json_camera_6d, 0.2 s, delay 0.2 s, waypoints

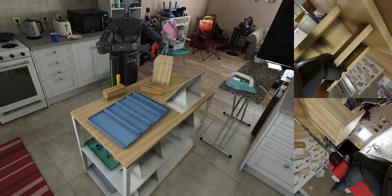R 89 -373 1440, 72 49 -49, 66 -28 70, 30, tips 12 -1 106, 22 45 100, 4 38 100, -12 39 99, -24 48 90. L 220 -305 1714, 89 32 -33, 46 -57 68, 0, tips 16 -64 75, 20 -50 101, 5 -30 74, -9 -21 60, -24 -89 85. Base. Camera 1646, 7 -82 -57
{"right": {"position": [0.089, -0.373, 1.440], "rotation": [-0.204, 0.825, 0.527, 0.659, -0.283, 0.697], "gripper": 0.030, "thumb": [0.012, -0.001, 0.106], "index": [0.022, 0.045, 0.100], "middle": [0.004, 0.038, 0.100], "ring": [-0.012, 0.039, 0.099], "little": [-0.024, 0.048, 0.090]}, "left": {"position": [0.220, -0.305, 1.714], "rotation": [-0.029, 0.759, 0.651, 0.463, -0.566, 0.682], "gripper": 0.000, "thumb": [0.016, -0.064, 0.075], "index": [0.020, -0.050, 0.101], "middle": [0.005, -0.030, 0.074], "ring": [-0.009, -0.021, 0.060], "little": [-0.024, -0.089, 0.085]}, "base": [0.000, 0.000, 0.000]}

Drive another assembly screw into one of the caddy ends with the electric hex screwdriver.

{"right": {"position": [0.113, -0.485, 1.448], "rotation": [-0.226, 0.865, 0.449, 0.551, -0.267, 0.791], "gripper": 0.015, "thumb": [0.010, 0.023, 0.108], "index": [0.016, 0.032, 0.093], "middle": [0.005, 0.031, 0.095], "ring": [-0.009, 0.032, 0.093], "little": [-0.020, 0.042, 0.087]}, "left": {"position": [0.220, -0.305, 1.713], "rotation": [-0.034, 0.774, 0.632, 0.465, -0.548, 0.696], "gripper": 0.000, "thumb": [0.024, -0.076, 0.051], "index": [0.018, -0.035, 0.095], "middle": [0.005, -0.025, 0.064], "ring": [-0.010, -0.018, 0.053], "little": [-0.024, -0.089, 0.085]}, "base": [0.000, 0.001, 0.000]}
